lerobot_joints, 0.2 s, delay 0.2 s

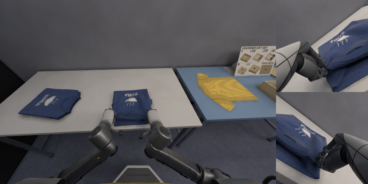R joints 4 23 -59 128 -35 -79 59, 460 -72 53, 37 3 -93, 92 6 37, 0, tips 18 45 133, 26 56 136, 3 48 134, -12 50 131. L joints -2 29 -49 131 -33 -76 61, 464 165 52, 37 3 -93, -93 -6 -37, 0, tips 17 -41 134, 26 -55 136, 7 -54 137, -11 -51 131. Torso joints 746. Base. Head 0 46. Camera 134 1 646, 69 0 -72, 0 -100 0
{"right_j1.pos": 4.3, "right_j2.pos": 22.5, "right_j3.pos": -58.6, "right_j4.pos": 127.8, "right_j5.pos": -35.2, "right_j6.pos": -78.7, "right_j7.pos": 58.9, "right_grip.pos": 0, "right_thumb_x.pos": 17.6, "right_thumb_y.pos": 44.6, "right_thumb_z.pos": 133.5, "right_index_x.pos": 26.5, "right_index_y.pos": 56.0, "right_index_z.pos": 136.3, "right_middle_x.pos": 3.3, "right_middle_y.pos": 48.4, "right_middle_z.pos": 133.6, "right_ring_x.pos": -11.5, "right_ring_y.pos": 49.7, "right_ring_z.pos": 130.8, "left_j1.pos": -1.9, "left_j2.pos": 29.2, "left_j3.pos": -49.3, "left_j4.pos": 131.5, "left_j5.pos": -33.3, "left_j6.pos": -76.3, "left_j7.pos": 60.6, "left_grip.pos": 0, "left_thumb_x.pos": 16.9, "left_thumb_y.pos": -40.9, "left_thumb_z.pos": 134.4, "left_index_x.pos": 25.5, "left_index_y.pos": -54.7, "left_index_z.pos": 135.9, "left_middle_x.pos": 7.5, "left_middle_y.pos": -53.6, "left_middle_z.pos": 136.8, "left_ring_x.pos": -11.1, "left_ring_y.pos": -51.3, "left_ring_z.pos": 131.3, "t1.pos": 746.3, "forward.pos": 0.0, "left.pos": 0.0, "turn_left.pos": 0.0, "pan.pos": 0.1, "tilt.pos": 46.1}

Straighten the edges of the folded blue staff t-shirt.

{"right_j1.pos": 8.0, "right_j2.pos": 21.8, "right_j3.pos": -57.0, "right_j4.pos": 129.6, "right_j5.pos": -30.7, "right_j6.pos": -83.1, "right_j7.pos": 56.5, "right_grip.pos": 0, "right_thumb_x.pos": 22.1, "right_thumb_y.pos": 79.5, "right_thumb_z.pos": 114.1, "right_index_x.pos": 18.4, "right_index_y.pos": 30.0, "right_index_z.pos": 123.7, "right_middle_x.pos": 5.1, "right_middle_y.pos": 42.1, "right_middle_z.pos": 129.4, "right_ring_x.pos": -11.5, "right_ring_y.pos": 51.4, "right_ring_z.pos": 131.4, "left_j1.pos": 1.3, "left_j2.pos": 28.8, "left_j3.pos": -47.6, "left_j4.pos": 133.6, "left_j5.pos": -28.7, "left_j6.pos": -80.6, "left_j7.pos": 57.7, "left_grip.pos": 0, "left_thumb_x.pos": 21.9, "left_thumb_y.pos": -79.9, "left_thumb_z.pos": 113.5, "left_index_x.pos": 19.0, "left_index_y.pos": -30.9, "left_index_z.pos": 123.7, "left_middle_x.pos": 5.3, "left_middle_y.pos": -39.4, "left_middle_z.pos": 128.5, "left_ring_x.pos": -11.1, "left_ring_y.pos": -51.9, "left_ring_z.pos": 131.3, "t1.pos": 747.3, "forward.pos": 0.0, "left.pos": 0.0, "turn_left.pos": 0.0, "pan.pos": 0.2, "tilt.pos": 46.1}
